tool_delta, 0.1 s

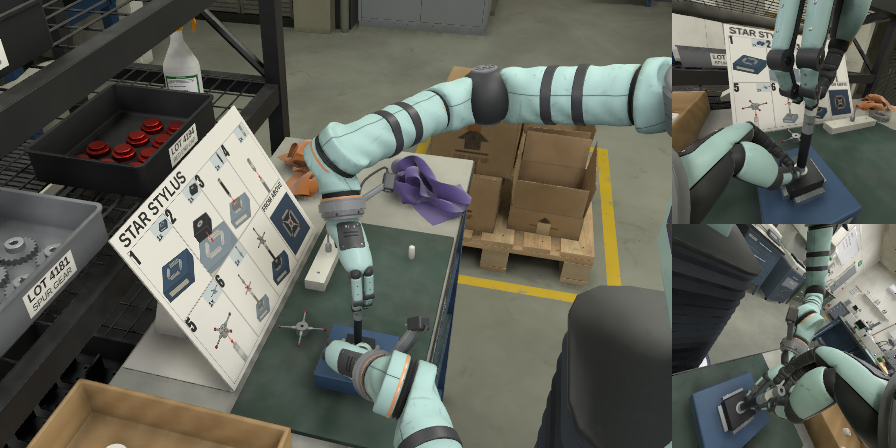R 21 627 682, 0 100 1, 16 1 -99, 15, tips 12 25 104, 20 54 105, 5 53 104. L 16 721 665, 20 67 72, 96 0 -27, 0, tips 15 -32 105, 14 -46 105, 5 -37 61. Base. Camera 1649, -1 59 81, 100 2 0

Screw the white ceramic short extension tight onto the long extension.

R499501500500500445501t501500501i501499500m500501500 L498500502500500500500t498501499i500498501m500500499 B500500500
